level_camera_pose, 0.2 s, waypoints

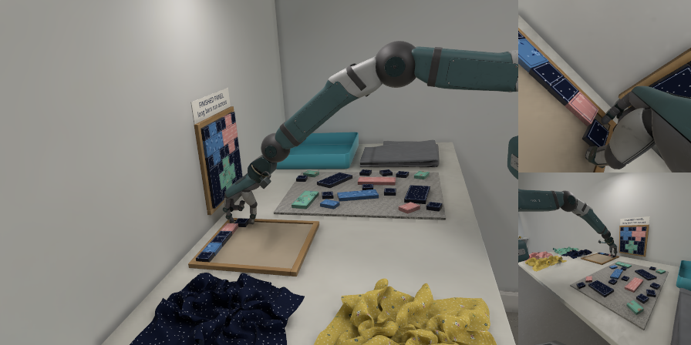R -101 494 1135, 0 100 6, -95 -2 32, 26, tips 14 20 124, 15 78 126, 6 44 72. Base. Camera 518, -3 30 95, 99 10 0
R475623534500600506405498532026t500500500i500500500m500500500 B500500500

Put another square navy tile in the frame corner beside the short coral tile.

R475623534490599510406488532026i500498500
